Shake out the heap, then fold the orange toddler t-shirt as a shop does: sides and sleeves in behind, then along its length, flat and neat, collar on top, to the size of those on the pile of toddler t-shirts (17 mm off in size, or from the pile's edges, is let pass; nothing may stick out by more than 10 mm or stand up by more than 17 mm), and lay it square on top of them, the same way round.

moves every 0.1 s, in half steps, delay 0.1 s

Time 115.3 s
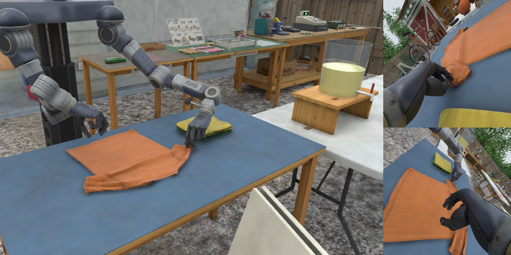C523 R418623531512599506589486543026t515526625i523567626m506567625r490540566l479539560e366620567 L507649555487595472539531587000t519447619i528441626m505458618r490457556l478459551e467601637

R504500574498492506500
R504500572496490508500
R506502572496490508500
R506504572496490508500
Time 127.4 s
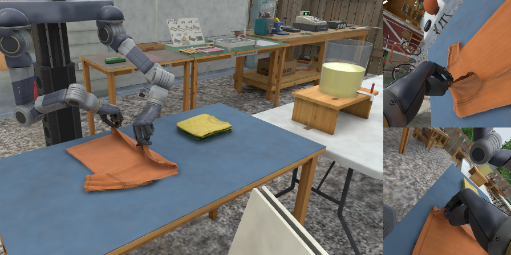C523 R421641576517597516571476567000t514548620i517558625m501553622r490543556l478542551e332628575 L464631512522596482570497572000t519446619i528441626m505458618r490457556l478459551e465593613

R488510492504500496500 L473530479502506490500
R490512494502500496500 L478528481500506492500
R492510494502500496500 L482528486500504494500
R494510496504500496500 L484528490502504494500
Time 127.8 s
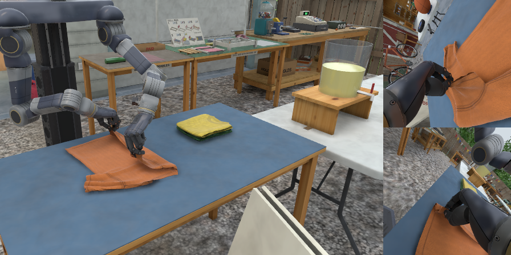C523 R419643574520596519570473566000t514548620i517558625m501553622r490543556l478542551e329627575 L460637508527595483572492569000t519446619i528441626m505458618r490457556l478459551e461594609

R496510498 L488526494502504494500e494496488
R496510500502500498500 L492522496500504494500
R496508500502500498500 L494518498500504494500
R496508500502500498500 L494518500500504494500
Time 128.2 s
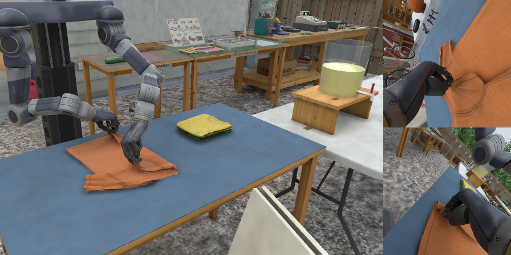C523 R419645574521596520569471566000t514548620i517558625m501552622r490543556l478542551e326627575 L458642507530594483573489567000t519446619i528441626m505458618r490457556l478459551e460594607

R498506500502500496500 L496518500
R500506502 L498516500502502496500
hold
R498500502 L500500502
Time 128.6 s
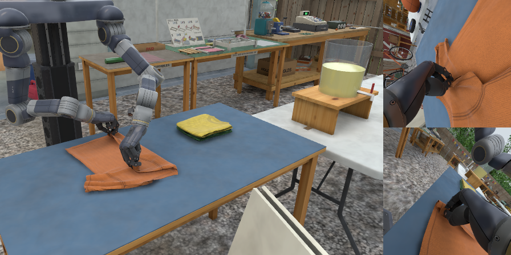C523 R419647573523595521569469565000t514548620i517558625m501552622r490543556l478542551e325627575 L458645506533593483574486566000t519446619i528441626m505458618r490457556l478459551e459594606

hold
hold
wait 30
L500494504
R500498502 L502488506
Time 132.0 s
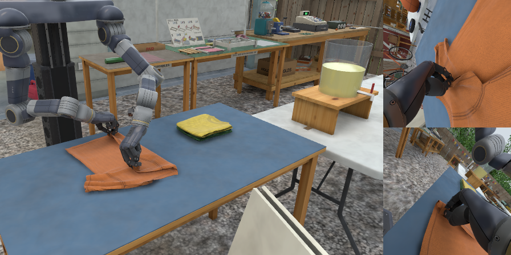C523 R419647573523595521569469565000t514548620i517558625m501552622r490543556l478542551e325627575 L458645507532593483574486566000t519446619i528441626m505458618r490457556l478459551e459594606

L506484508
R500498504 L508484510
R498498504 L508492512
R498500504 L508500512
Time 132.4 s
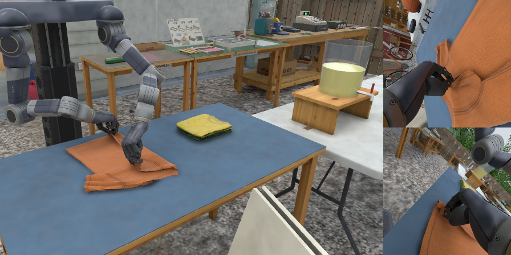C523 R419646574523595521569469565000t514548620i517558625m501552622r490543556l478542551e325627575 L460642509533593483574486566000t519446619i528441626m505458618r490457556l478459551e461594608

R498504502 L506510510
R496506502 L502518508
R496504502 L500520504
R496504500 L498516500
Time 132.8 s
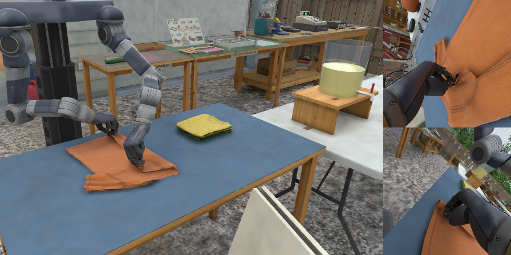C523 R418647574523595521569469565000t514548620i517558625m501552622r490543556l478542551e324627574 L461646510533593483574486566000t519446619i528441626m505458618r490457556l478459551e460596610

L496510498
R498502500 L496508500
hold
hold
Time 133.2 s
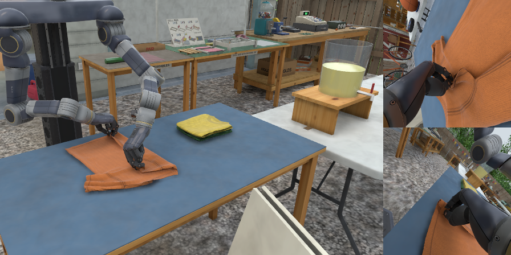C523 R418648574523595521569469565000t514548620i517558625m501552622r490543556l478542551e324627574 L461648509533593483574486566000t519446619i528441626m505458618r490457556l478459551e460596609

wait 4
R500500504
hold
hold
R498498500
hold
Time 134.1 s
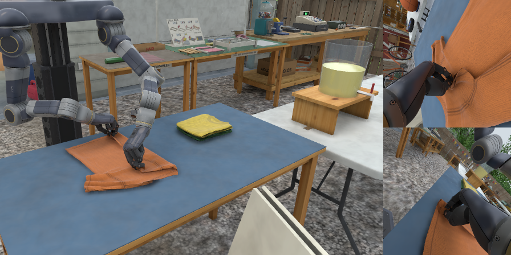C523 R418648574523595521569469565000t514548620i517558625m501552622r490543556l478542551e324627574 L461648509533593483574486566000t519446619i528441626m505458618r490457556l478459551e460596609

hold
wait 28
L494498496
L490498494
R498500500 L490498492
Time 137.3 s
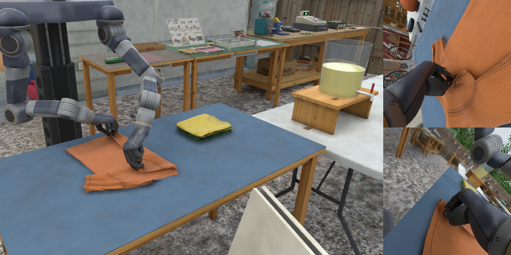C523 R418648574523595521569469565000t514548620i517558625m501552622r490543556l478542551e324627574 L459648508532593483574486566000t519446619i528441626m505458618r490457556l478459551e459596608

L490498492
R496498500 L490498492
L490498494
L492498496
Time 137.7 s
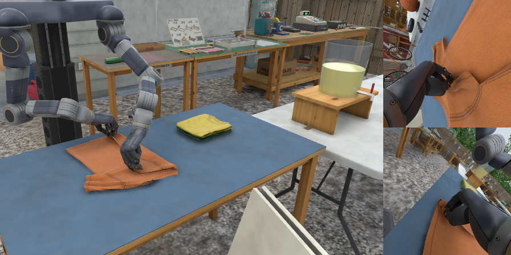C523 R418648573523595521569469565000t514548620i517558625m501552622r490543556l478542551e324627574 L458648506532593483574486566000t519446619i528441626m505458618r490457556l478459551e458595606

hold
hold
R500500502
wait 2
R498498500t506525485i503480492m504490495 Lt501476484i492523490m500504498
Rt506522488i503481493m504491496 Lt499486492i493517493m500499501r500501502l500501501
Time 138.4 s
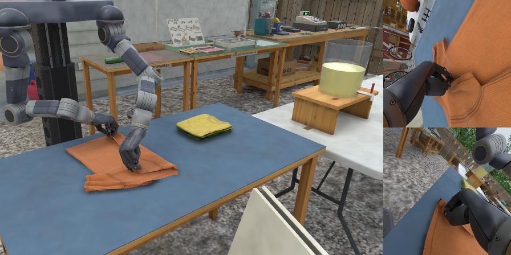C523 R418648574523595521569469565000t514548620i517558625m501552622r490543556l478542551e324627574 L458648506533593483574486566000t519446619i528441626m505458618r490457556l478459551e458595606

R498498500t503515492i502485494m503494497r500499502l500500501 L498498500t498505501i497508497m501490505r500502507l501502505
R496498500t499499500i500495498m500501500r500499503l501498505 L496498500t498519505i501501499m501484508r500502506l501503506
Rt498487504i501502500m500506502r500498508 L496498500t497523506i499500499m502480508l501501506
Rt498484504i501503500m501508502r500498507l501498506 Lt496524507i498502499m502478509r500500502l500500504
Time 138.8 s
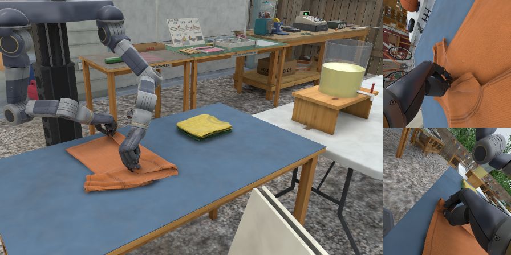C523 R417648573523595521569469565000t517547620i523558625m505554623r490542559l478540554e323627574 L457648506533593483574486566000t519450620i525438626m505455619r490459562l479461556e458595606

R498498500t497483504i501505500m501509502 L498498500t494522503i499498499m502480505r500500502
Rt499491501m501505501r500499503 L498498500t498507501m500494501
R498498500i500503500m500503500l500500502 L498498500t500501499i500496500m499500499r500500502
R496498500l500500501 L498498500t501497500r500500502
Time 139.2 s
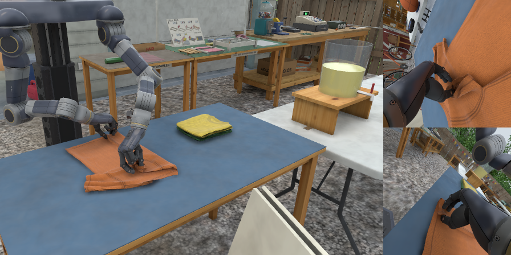C523 R417648573523595521569469565019t515529625i524563625m507564626r490540566l479539559e323627574 L457648505533593483574486566023t514473625i524438625m507433626r490459564l479461559e458595605

Lt501497499
hold
hold
R490500494 L486498492
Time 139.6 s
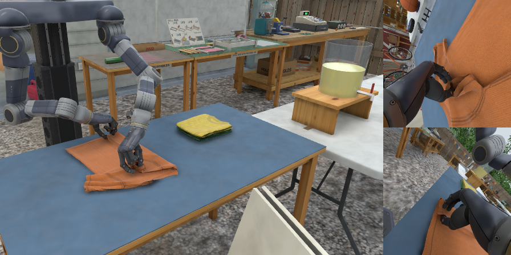C523 R417648573523595521569469565020t515529624i524564625m506564625r490540566l478539559e323627574 L457647505533593483574486566020t515470624i524436625m506435626r490459566l479461559e458595605

R480498483i500501500 L474494481
R471490475498500502500 L475484479500500504500
R467480471496500504500m500501500 L480474487502498508500t500501500i500499500
R471462471494500508500 L484456506506498512500e510480492
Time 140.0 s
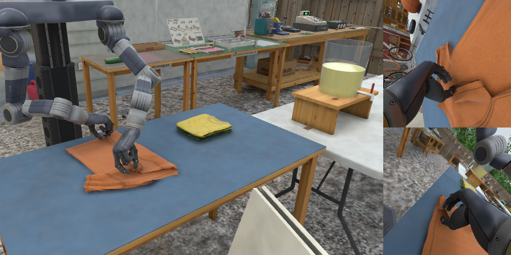C523 R411645567522596520569471566021t515529624i524565625m506564625r490540566l478539559e322627575 L452645501530594484574488566020t515470624i524436625m506435626r490459566l479461559e456593601

R475448473492500510500t500499500i500501500m500501500 L487440520508500516500e518480504
R477450473492500508500 L489440528506498516500e520486509
R475458471494502508500i500501500m500501500 L487450530506498514500
R475466465496506506500t500499500 L487460532504498510500
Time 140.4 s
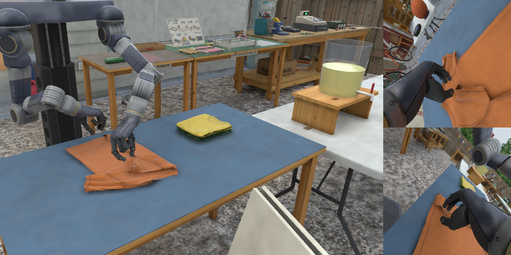C523 R406635561516598515571478567022t515528624i524566625m506565625r490540566l478539559e331627576 L449633507519598489574493566021t515471624i524435625m506435626r490459566l479461559e460590603

R475472459498508502500i500501500m500501500 L487468534504498508500
R477476455500508502500 L489472538504498506500
R481480454500506502500t500499500i500501500m500501500 L491474538502498506500
R489486462498506502500e532498483 L491480532
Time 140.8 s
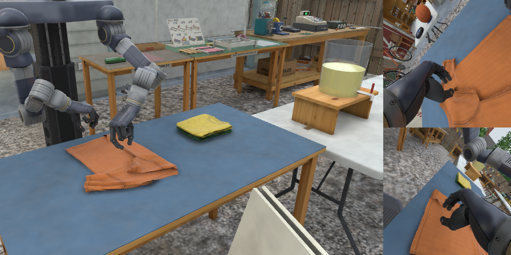C523 R401629549516598513576480562024t515527624i524567625m506567625r490540566l478539559e340627576 L446626515514599491574496568021t515471624i524435625m506435626r490459566l479461559e463592609

R493490472e507500474 L493486526502500504500
R493492476500504500500e497500470 L495490522
R493492476500504500500e495500470 L495490520502498502500
R493492472500504500500t500499500i500501500m500501500e495498466 L495490524502498504500
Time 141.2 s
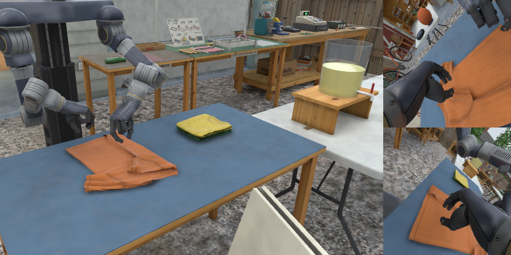C523 R399628543515598512578481560025t515527624i524567625m506567625r490540566l478539559e340627570 L445623520512599492573497568021t515471624i524435625m506435626r490459566l479461559e464593612

R491490462500504500500e493496460 L493490534
R489490452498506502500i500501500e493496454 L493488540502500504500
R489492446498508502500e495494452 L493488544502498506500
R492494440500508500500e497492452 L493492548502498506500
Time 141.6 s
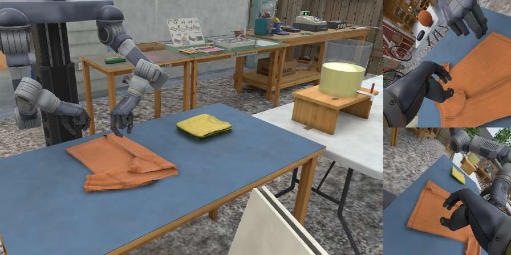C523 R397626534515598511580482557027t515526624i524568625m506568625r490540566l478539559e338626560 L444621527508599493573499569021t515471624i524435625m506435626r490459566l479461559e465596618

R493496448500506500500e501492460 L495494542
R495498464e503494472 L495498532502500502500
R496498482498502500500e500496484 L498498518
hold
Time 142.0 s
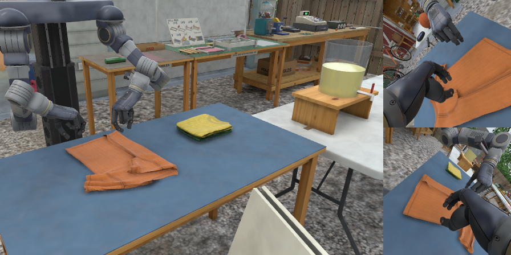C523 R397626525515598510582482554027t515526624i524568625m506568625r490540566l478539559e338625554 L443621534506600494573500569021t515471624i524435625m506435626r490459566l479461559e465599623

hold
R502500490 L492500508
R507500474500502500500 L482500516502500502500
R513500458500506500500 L471502521
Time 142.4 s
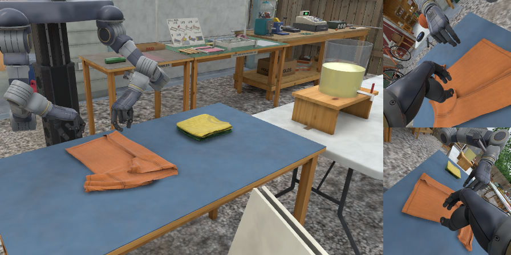C523 R397626522515598510582482554027t515526624i524568625m506568625r490540566l478539559e339625552 L441621536506600494573500569021t515471624i524435625m506435626r490459566l479461559e465600624

R515502446500508500500 L461504525502498500500
R517502442500508500500 L455506525504498500500
R517502442498508500500 L453508523
R519502444498508500500 L451510523504500500500
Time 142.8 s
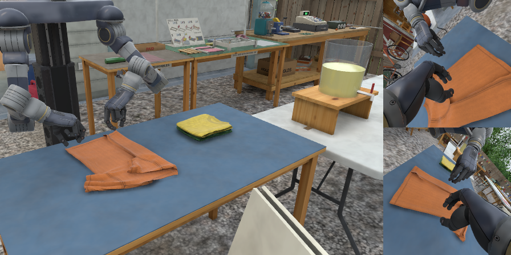C523 R401626509515598509585482549027t515526624i524568625m506568625r490540566l478539559e341621544 L432622541506600496572499569021t515471624i524435625m506435626r490459566l479461559e462604626

R521504447500508500500 L453510521504498500500
R521506449500508500500 L452510519e492508502
R521506453498506500500 L452512517504500502500
R523506457498506500500 L454512515
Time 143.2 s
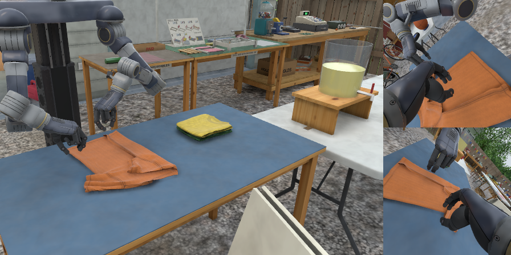C523 R406628497515598508588483544027t515526624i524568625m506568625r490540566l478539559e344618536 L421625544505600499571497570021t515471624i524435625m506435626r490459566l479461559e460606627

R525506459498508498500 L452512513502498500500
R523508461498508498500 L450514511502498500500
R523512461500506500500 L448518507
R523514463500506500500 L444520503502500500500
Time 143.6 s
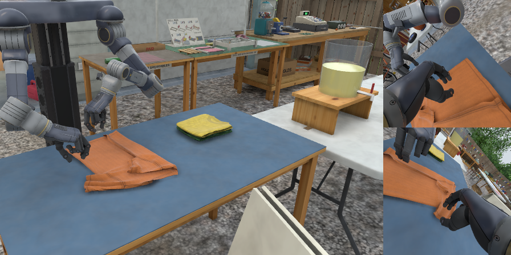C523 R412630488516598508590482540027t515526624i524568625m506568625r490540566l478539559e347614531 L410629546505600501571496571021t515471624i524435625m506435626r490459566l479461559e456609626

R523516465498506500500 L444522501
R523518465498506500500 L444524499502498502500
R525520467498506500500 L444524497
R523520471 L444524493502500500500
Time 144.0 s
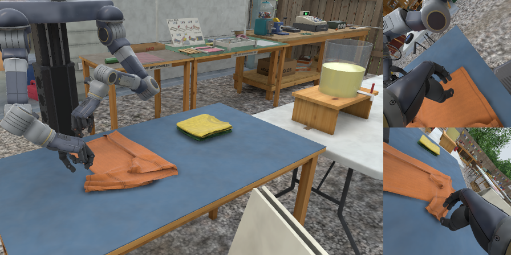C523 R417635480516598507592483536027t515526624i524568625m506568625r490540566l478539559e350610527 L398634545504600503570495571021t515471624i524435625m506435626r490459566l479461559e451611622

R521518477500504500500 L448524493502500500500
R514514484500504500500 L462518495
R510508490498504500500 L476510497
L488504500
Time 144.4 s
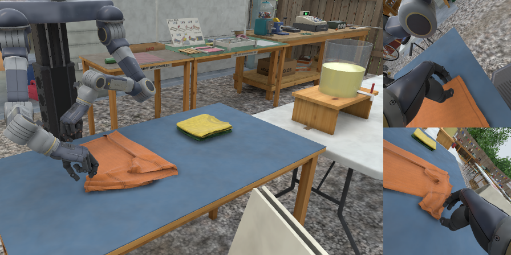C523 R421638475516599506593483533027t515526624i524568625m506568625r490540566l478539559e352607524 L389638544504600504570494571021t515471624i524435625m506435626r490459566l479461559e448612618

hold
hold
hold
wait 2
L502498504
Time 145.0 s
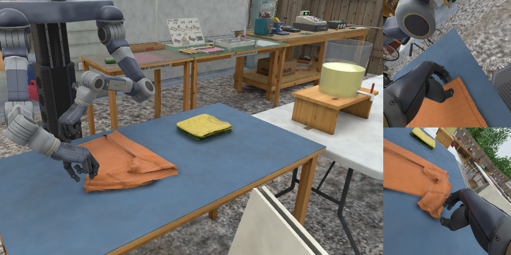C523 R421638475516599506593483533027t515526624i524568625m506568625r490540566l478539559e352607524 L389638544504600504570495571021t515471624i524435625m506435626r490459566l479461559e448612618

hold
hold
hold
R500502504 L494506498
R500508508 L490512494
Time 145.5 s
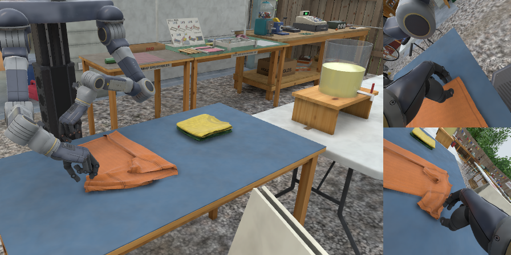C523 R421638475516599506593483533027t515526624i524568625m506568625r490540566l478539559e352607524 L389639543504600504570495571021t515471624i524435625m506435626r490459566l479461559e447612618

R500514510 L484518490
R500520512 L482524488
R500524512 L484526490
R502526510 L490528494
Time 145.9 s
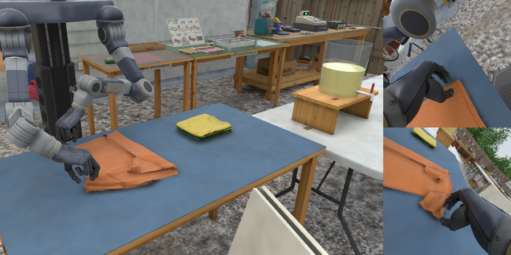C523 R421642477516599506593483533027t515526624i524568625m506568625r490540566l478539559e351609526 L386643541504600504570494571021t515471624i524435625m506435626r490459566l479461559e445613616

R502526508 L494528498e498502502
R502524506 L498524500
R502518504 L502518502
R502512504 L500512502
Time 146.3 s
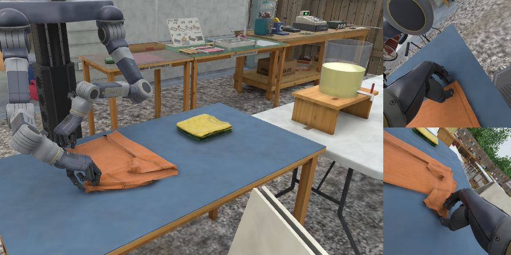C523 R422649478516599506593483533027t515526624i524568625m506568625r490540566l478539559e351610528 L385649540504600504570494571021t515471624i524435625m506435626r490459566l479461559e445613617

R500506504
hold
R500502502t501500500
hold
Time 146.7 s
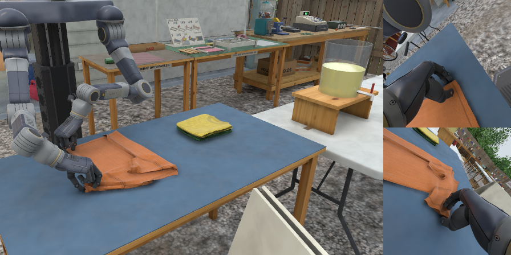C523 R422649478516599506593483533027t515526624i524568625m506568625r490540566l478539559e351610528 L385650540504600504570495571021t515471624i524435625m506435625r490459566l479461559e444614618

Rt501503500i500497500m500497500 Lt500498500i500502500m500502500
R500502504t501505499i500498499m500498499 L502500504t501496499i500501500m500503499
R502502504t501511498i499496499m500495499r500500497l501501498 Lt501490498i499504499m500505498r500500497l500500498
R504502504t501516495i499493498m499493497 L502500504t501484495i499507498m500507497l501500497
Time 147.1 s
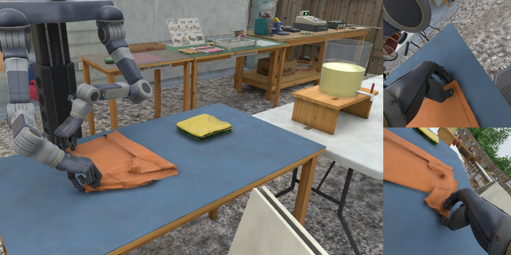C523 R422649478516599506593483533021t515529624i524566625m506566625r490540566l479539559e351610528 L385650540504600504570495571017t515469624i524437625m506438625r490459566l479461559e444614618

R504500504t501517495i499492498m499492497r500500497l501500497 L502500506t501483495i499508498m500508497
R504498504500500498500i499493499m500494498r500500497l500500498 L502498506i499506498r500500497l501499498
R504498504m500496499r500500497l500500498 L502498504i499504499m500504499l500500498
Rt500505498i500496499m500496499r500500497l500500498 L502498504t501494498i499505499m500504499r500500497l500500498
